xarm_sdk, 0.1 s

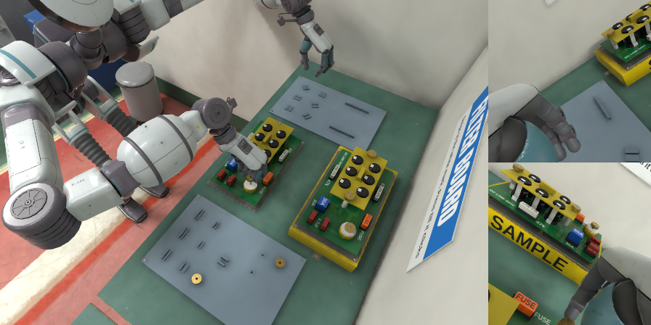R 766 -7 904, 3 -1 -100, 100 -1 3, 10, tips 21 37 153, 23 78 155, 9 56 78. L 726 487 975, 1 -1 -100, -100 0 -1, 29, tips 22 -33 153, 34 -82 155, 9 -83 154. Base. Camera 1031 -477 1721, -31 50 -81, 84 54 2
right.set_servo_cartesian([766.2, -6.8, 904.1, 178.4, 0.5, 89.6])
right.set_gripper_position(71)
right.move_thumb(21.4, 36.7, 153.0)
right.move_index(23.4, 77.9, 154.7)
right.move_middle(9.0, 56.2, 78.3)
left.set_servo_cartesian([726.0, 486.8, 975.1, -179.4, -0.3, -89.9])
left.set_gripper_position(207)
left.move_thumb(21.8, -33.1, 152.8)
left.move_index(33.9, -82.2, 154.8)
left.move_middle(9.4, -82.7, 154.2)
base.move(0.0, 0.0, 0.0)

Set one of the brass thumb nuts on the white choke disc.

right.set_servo_cartesian([765.1, -1.4, 891.2, 178.4, 0.2, 89.7])
right.set_gripper_position(0)
right.move_thumb(24.2, 51.9, 148.9)
right.move_index(25.5, 63.3, 150.5)
right.move_middle(9.0, 55.6, 78.8)
left.set_servo_cartesian([726.0, 486.4, 975.4, -179.4, -0.4, -89.9])
left.set_gripper_position(209)
left.move_thumb(21.9, -33.2, 153.2)
left.move_index(33.9, -82.3, 154.8)
left.move_middle(9.3, -82.3, 154.2)
base.move(0.0, 0.1, 0.0)
